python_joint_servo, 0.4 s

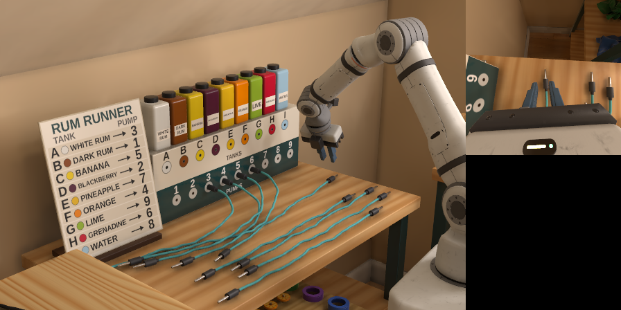R joints 20 34 97 -41 45 96, 588 -305 84, 2 -50 -87, -100 -5 0, 23. Torso joints 389. Base. Camera -349 1429 799, 56 -76 -34, -80 -59 -1
arm.servo_j([0.354, 0.586, 1.696, -0.714, 0.780, 1.669])
arm.gripper.move(0.023)
torso.move(0.389)
base.move(0.000, 0.000, 0.000)

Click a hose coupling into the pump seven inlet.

arm.servo_j([0.361, 0.616, 1.707, -0.742, 0.759, 1.729])
